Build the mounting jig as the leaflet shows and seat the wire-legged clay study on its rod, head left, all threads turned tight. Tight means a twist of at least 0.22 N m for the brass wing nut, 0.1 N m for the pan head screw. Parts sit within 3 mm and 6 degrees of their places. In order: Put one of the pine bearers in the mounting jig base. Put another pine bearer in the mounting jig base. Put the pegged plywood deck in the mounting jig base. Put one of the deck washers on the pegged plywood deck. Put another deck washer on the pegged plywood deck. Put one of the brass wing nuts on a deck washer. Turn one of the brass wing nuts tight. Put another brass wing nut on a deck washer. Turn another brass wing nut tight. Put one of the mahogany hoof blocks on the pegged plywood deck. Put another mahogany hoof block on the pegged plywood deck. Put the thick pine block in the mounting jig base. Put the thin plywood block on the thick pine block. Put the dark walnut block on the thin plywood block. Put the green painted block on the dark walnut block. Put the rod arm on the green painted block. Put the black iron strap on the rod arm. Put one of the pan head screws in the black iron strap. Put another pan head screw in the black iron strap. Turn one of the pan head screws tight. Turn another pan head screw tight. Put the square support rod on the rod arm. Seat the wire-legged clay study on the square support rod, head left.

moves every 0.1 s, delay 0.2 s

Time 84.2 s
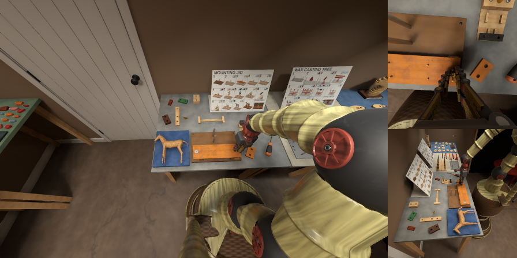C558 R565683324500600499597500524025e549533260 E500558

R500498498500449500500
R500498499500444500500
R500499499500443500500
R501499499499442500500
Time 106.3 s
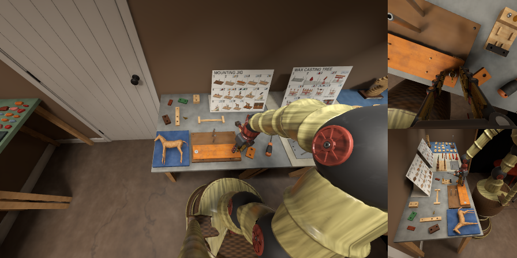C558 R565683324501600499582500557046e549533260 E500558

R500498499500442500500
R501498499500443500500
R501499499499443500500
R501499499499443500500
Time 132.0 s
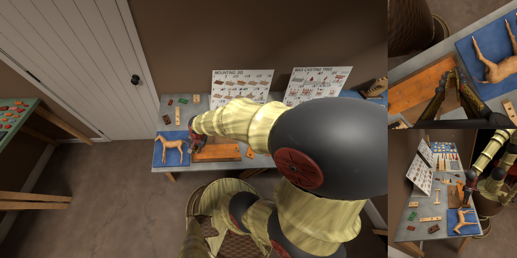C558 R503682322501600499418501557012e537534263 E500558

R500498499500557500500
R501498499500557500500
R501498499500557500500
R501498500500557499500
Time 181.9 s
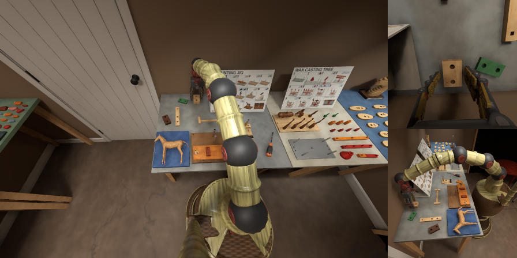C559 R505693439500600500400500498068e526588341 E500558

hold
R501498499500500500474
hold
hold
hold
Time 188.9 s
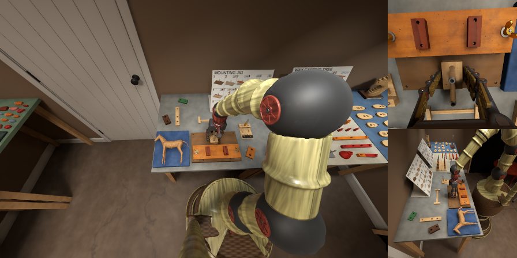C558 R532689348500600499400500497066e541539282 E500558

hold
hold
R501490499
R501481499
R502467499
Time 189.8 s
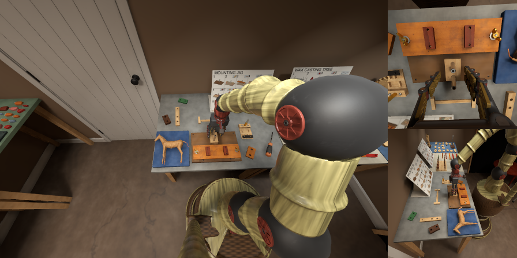C558 R534672347500600499400500498066e544533269 E500558

R539472485500509500497
R547491482499511500500
R549506481499511499500
R549516481499512499500e506500502
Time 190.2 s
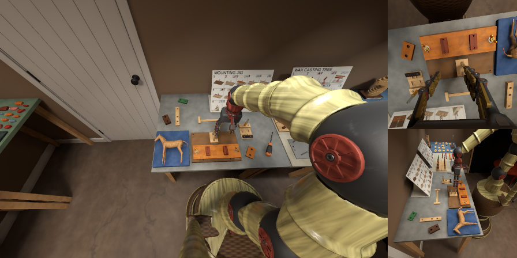C558 R550662341499600500401499512063e546530257 E500558

R547520481500511498500e507501506
R547522481500511498500e508502508
R547524480500511498500e510504511
R547524481500511499500e512505514
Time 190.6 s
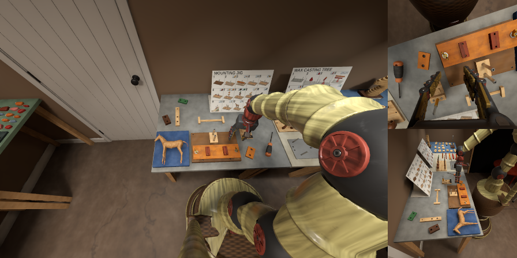C558 R566669335499600500403499525063e549531258 E500558

R545525481500511499500e515506516
R541527483500510498500e517508518
R535528485500508498500e518509520
R523523490500505498500e515508518
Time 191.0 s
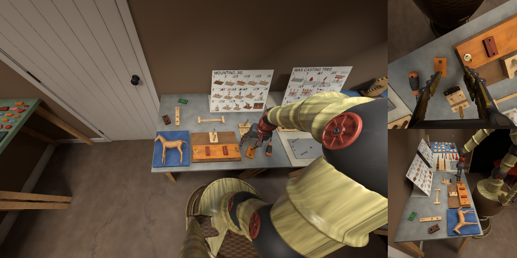C558 R586681327499600500409499541063e555533264 E500558

R512517494500503498500
R505510497
hold
hold
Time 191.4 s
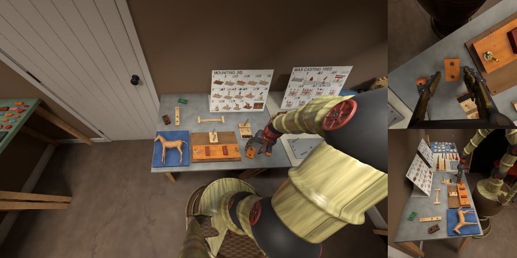C558 R591688325500600500410500544063e559535269 E500558

R500499499
hold
hold
hold
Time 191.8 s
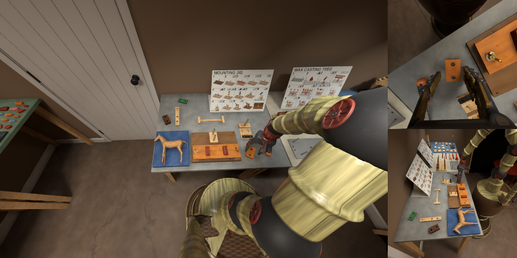C558 R591688325500600500410500544063e559535269 E500558

hold
R499498499
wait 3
R499503500
R499507500
R499511499
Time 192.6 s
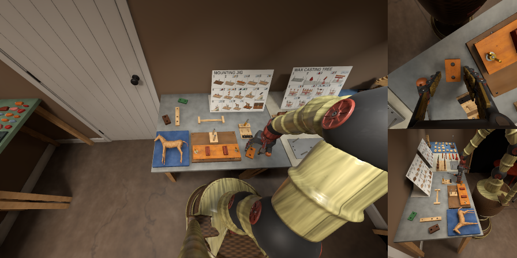C558 R591688325500600500410500544063e559535270 E500558

R499513499500501500500
R499512499
R500509499
hold
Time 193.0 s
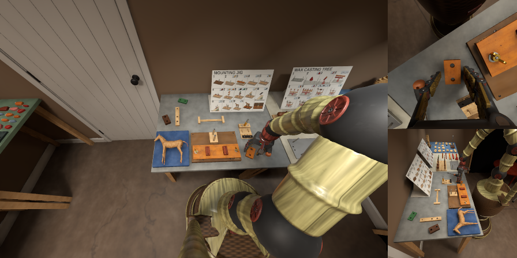C558 R590693325500600500411500545063e562537274 E500558

hold
hold
R499499499500500500475
hold
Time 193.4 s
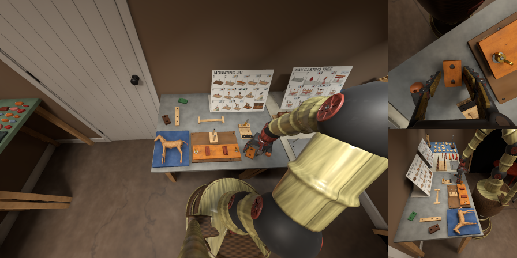C558 R590695325500600500411500545063e562538275 E500558

hold
hold
hold
hold
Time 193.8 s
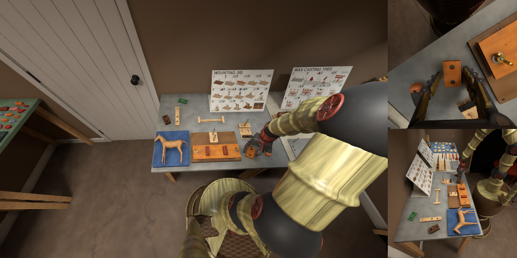C558 R590695325500600500411500545049e562538275 E500558

hold
hold
hold
hold
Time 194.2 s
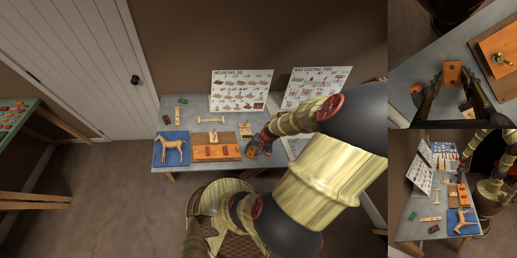C558 R590695325500600500411500545047e562538275 E500558

hold
hold
R500491499
R499482499
R494470501500498500500
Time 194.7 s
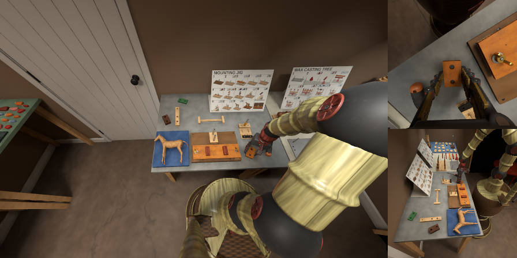C558 R590694325500600500411500545047e562538274 E500558

R487462504500497500500
R477459508500495501500
R468462512500492501500
R461468515499490501500
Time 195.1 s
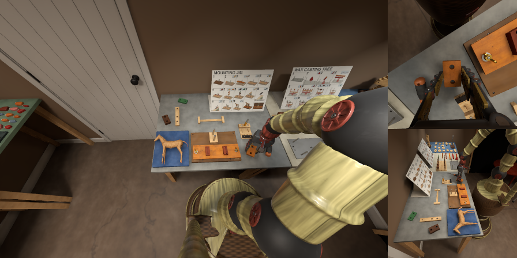C558 R587683326501600500410501543047e555533264 E500558

R457474516499490501500
R454479517500489501500
R453483517500488502500
R452484518500488502500
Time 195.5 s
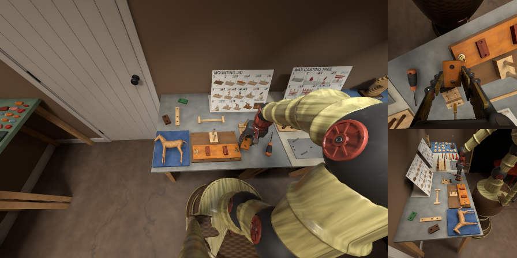C558 R571670333501600499405502530047e549530258 E500558

R452485518500489502500
R452486518500488501500
R453488518500488501500
R455493517500489502500
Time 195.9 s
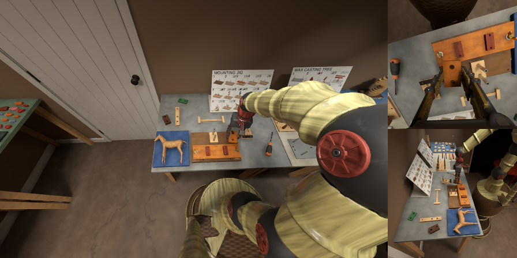C558 R549664341502600499401502512047e546530259 E500558

R460498515500490502500
R473505510500493502500
R486509505
R495508501501499501500
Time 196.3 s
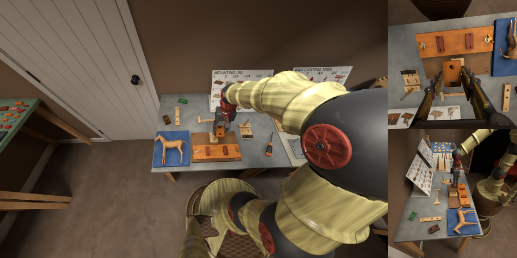C558 R533663347501600499400501498047e544530265 E500558

hold
hold
hold
hold
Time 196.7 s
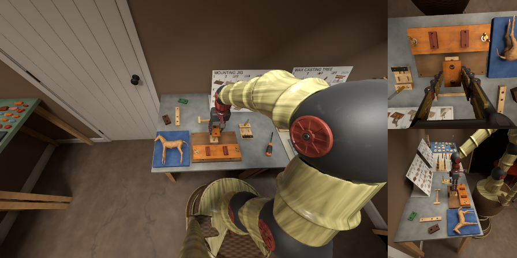C558 R532665348500600499400500497047e543531266 E500558

hold
hold
R502499499
hold
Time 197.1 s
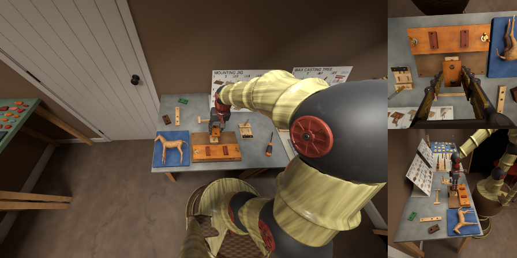C558 R532665348500600499400500497047e543531266 E500558

hold
hold
R501499499
R501502500
R501504500
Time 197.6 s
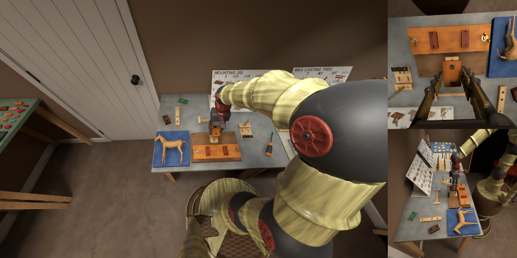C558 R532666348500600499400500497047e543531266 E500558

R501505500
R501504499
R501504499
R501503499
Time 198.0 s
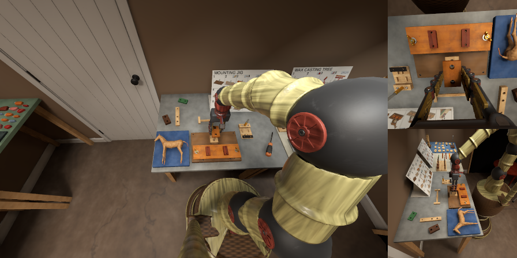C558 R532668348500600499400500497047e543532268 E500558

hold
hold
hold
R501505498
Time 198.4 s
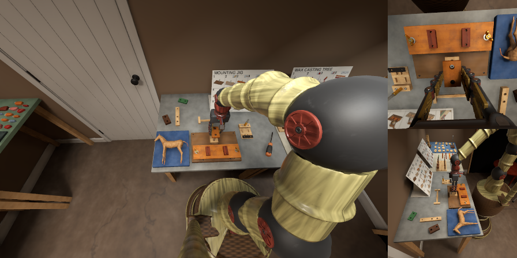C558 R532669348500600499400500497047e543532269 E500558

R501512499
R501520499
R501523499
R501522499
R501517498
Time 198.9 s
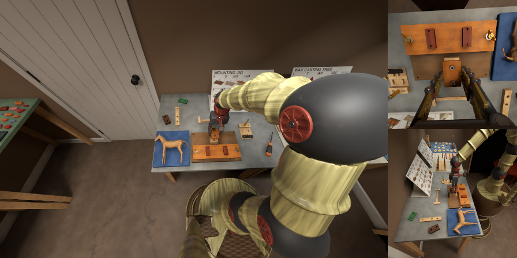C558 R532675348500600499400500497047e542534274 E500558

R501512499
R501509498500500500510
R501505499500500500509
hold
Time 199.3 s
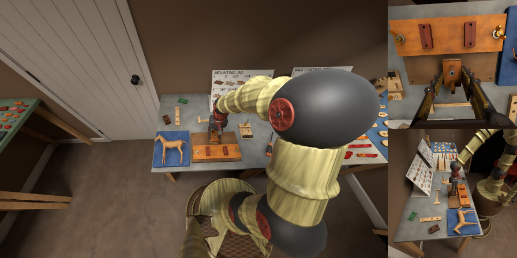C558 R532683348500600499400500497047e542536279 E500558

hold
hold
hold
hold
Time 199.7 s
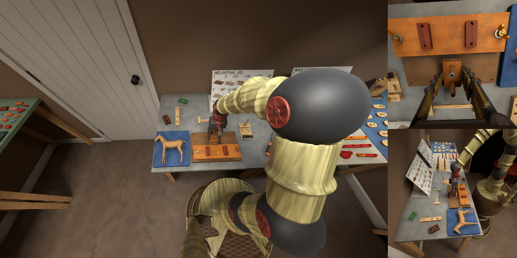C558 R532684348501600499400501497054e542536279 E500558

hold
hold
R500490499
R500480499
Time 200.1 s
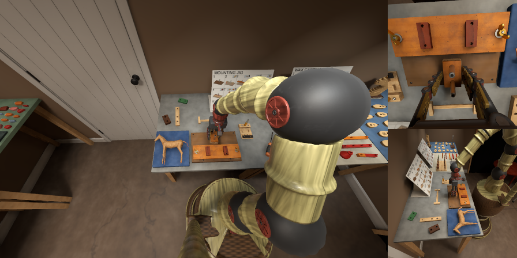C558 R532684348501600499400500497056e542536279 E500558

R498466500
R495458501500499500500
R486454507500498500500
R476456512500496500500
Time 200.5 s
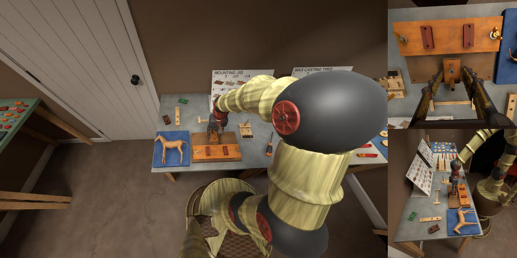C558 R531672348501600500400501497056e542533271 E500558

R466466517499495501500
R458477520499494501500
R454490523500493501500
R452499523500493500504
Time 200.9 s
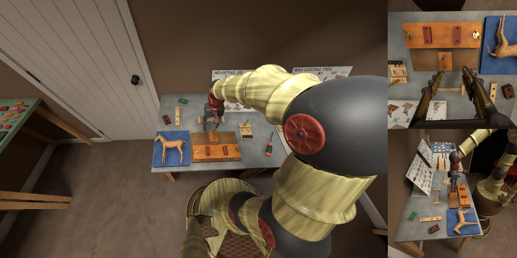C558 R520659354500600499400500491056e540531271 E500558

R452507522500493501500
R453511522500493501500
R454514522501493501500
R454515522501494501500
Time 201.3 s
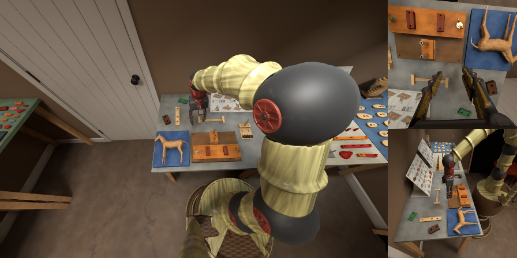C559 R498660365501600499402501480056e531536283 E500558

R454516522501494502500
R455516522501493502500
R455516522501493501500
R455516522501493501500
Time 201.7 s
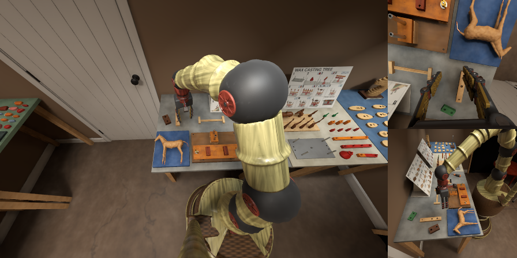C559 R481667373501600499404501473060e521543295 E500558

R454517522501493501500
R455518521501493502500
R459520519501494502500
R466522517501495501500
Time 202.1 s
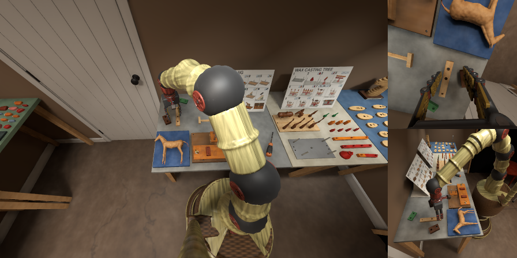C559 R462674382501600499407501463060e509554306 E500558

R478520512501497501500
R488516506501498501500
R497508501
R500503499
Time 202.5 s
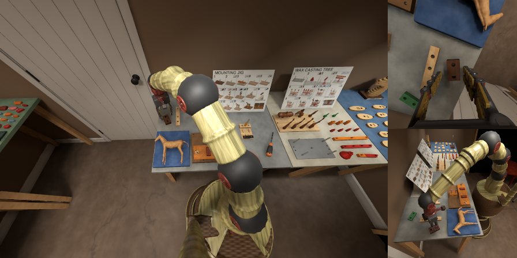C559 R450683388501600499409501458060e502563312 E500558

R501499499
hold
hold
R501503499
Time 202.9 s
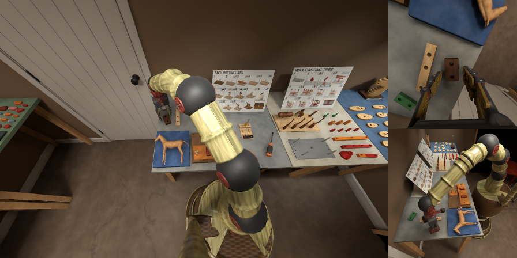C559 R449685389500600500410500457060e501564312 E500558

R502508499
R503515498
R503517499
R502515499
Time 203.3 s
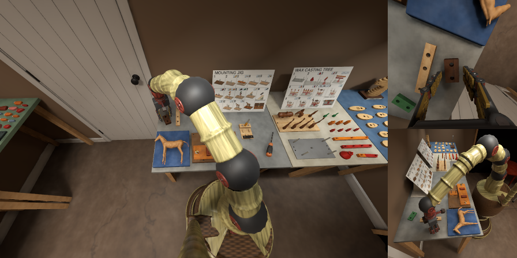C559 R449689389500600500410500457060e501565313 E500558

R501510499
R501505499
hold
hold
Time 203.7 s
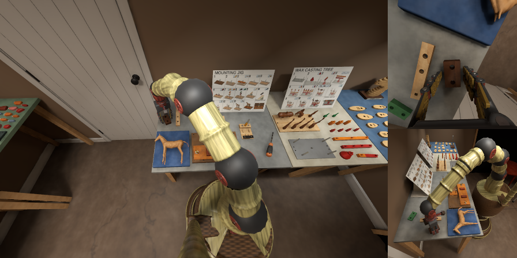C559 R450694389500600500410500457060e500568315 E500558

R501497499500500500474
hold
R501498499
hold
hold
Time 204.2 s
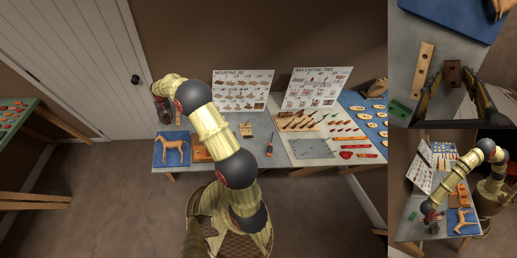C559 R450694389500600500410500457060e500568315 E500558

hold
hold
hold
hold
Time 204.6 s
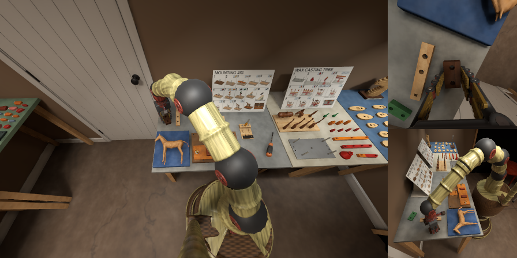C559 R450694389500600500410500457043e500568315 E500558

hold
hold
hold
R502489498
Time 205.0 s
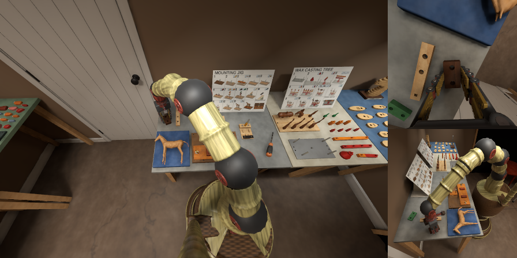C559 R450694389500600500410500457043e500568315 E500558

R506480496
R519472490500502501500
R534471482500505500500
R544472478500507500500
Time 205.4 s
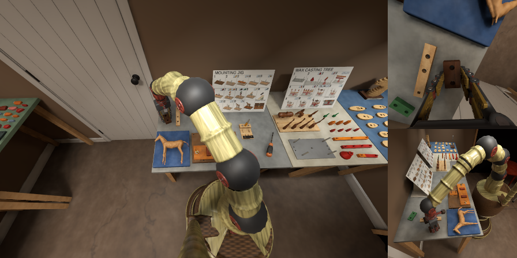C559 R453688387500600500409500458043e504563311 E500558

R549475476499507500500
R550480475499507499500
R551481475499507499500
R551482474499507499500
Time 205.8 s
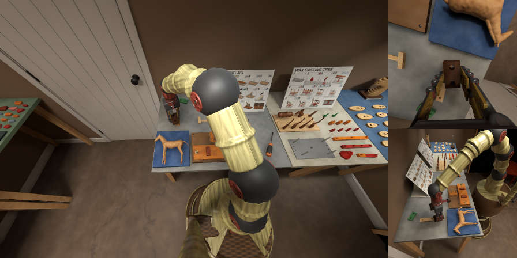C559 R473678377499600500405499468043e515550301 E500558

R552482474499507499500
R552481474499507499500
R552481475499507499500
R552482475499507499500
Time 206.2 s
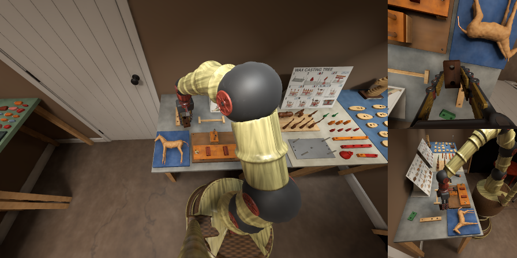C559 R494670366499600500402499478043e527540289 E500558

R552482474499507499500
R552482474499507498500
R552482475499507498500
R550487476499507499500
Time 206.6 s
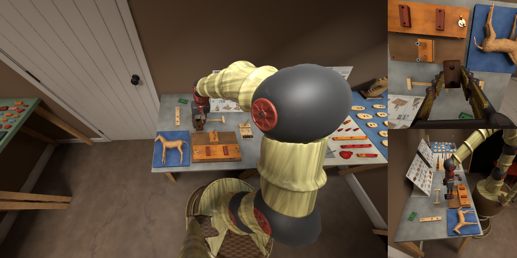C558 R515664356499600500401499488043e538534275 E500558

R547493477499507499500
R534502483
R519508491500502499500
R508508497500501499500
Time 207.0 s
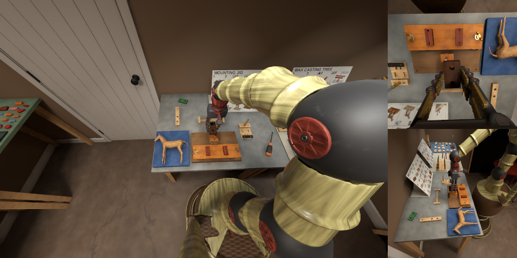C558 R530663349499600499400499496043e543531266 E500558

R504503499500501499500
R502499498
hold
hold
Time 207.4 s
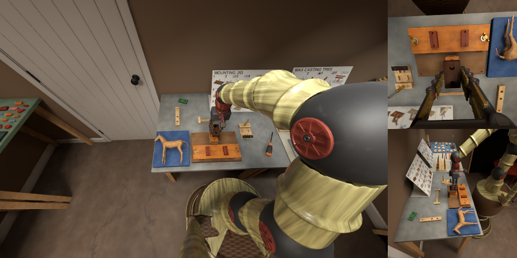C558 R532664348500600499400500497043e544531266 E500558

R501499499
hold
R501501500
R501502500
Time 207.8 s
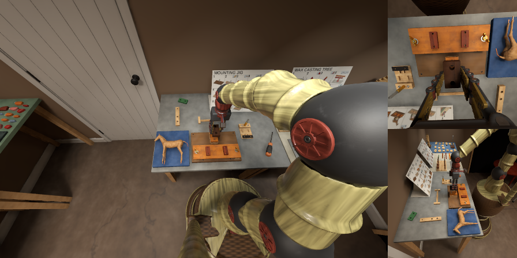C558 R532664348500600499400500497043e544531266 E500558

R501503499
R501503499
R501503499
R501503499
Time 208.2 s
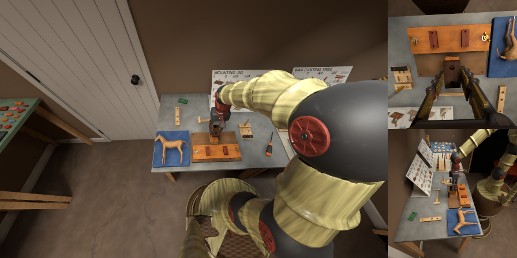C558 R532666348500600499400500497043e543532267 E500558

R501503499
R501502499
hold
R501499499
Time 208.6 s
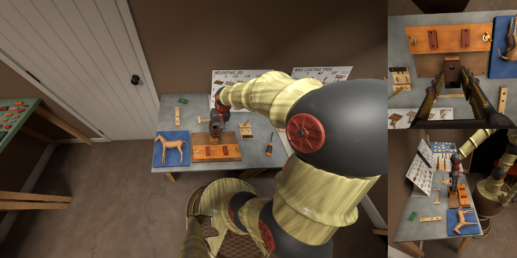C558 R532668348500600499400500497043e543532268 E500558

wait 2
R501503499
R501509499
R501515499
R501518499
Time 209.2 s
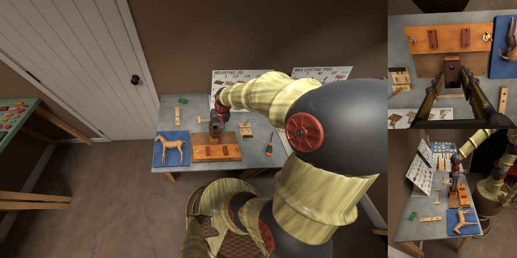C558 R532670348500600499400500497043e543533270 E500558

R501517499
R501513499
R501510499
R501508499501500500515
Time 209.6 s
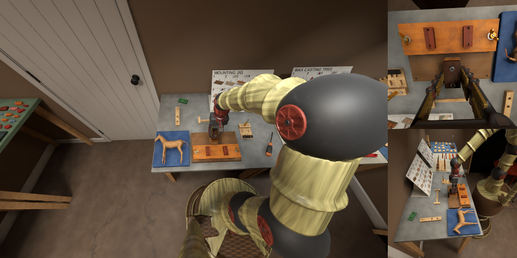C558 R532677348500600499400500497043e542535274 E500558

R501504499500500500500
hold
hold
hold
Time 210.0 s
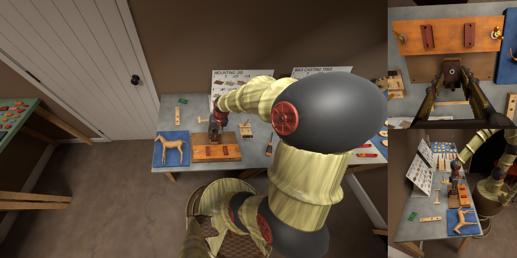C558 R532680348500600499400500497043e542535276 E500558

hold
hold
hold
hold
